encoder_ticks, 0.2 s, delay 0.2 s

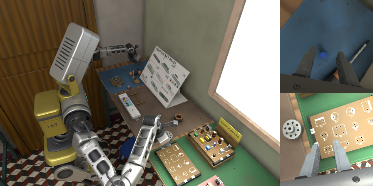R joints 70 76 -60 126 -107 83 47, 428 -311 133, 43 0 -90, 0 -100 0, 25. L joints 88 53 -96 47 -98 58 26, 613 545 65, 41 22 -88, 47 -88 0, 38. Torso joints 334. Base. Camera 88 -790 932, 29 71 -64, 93 -38 0
2843,2918,1361,3477,833,2998,2588,25,3050,2652,957,2585,935,2708,2345,38,334,0,0,2048

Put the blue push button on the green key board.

2843,2918,1361,3477,833,2998,2588,25,3014,2642,961,2560,943,2676,2335,35,334,0,0,2048
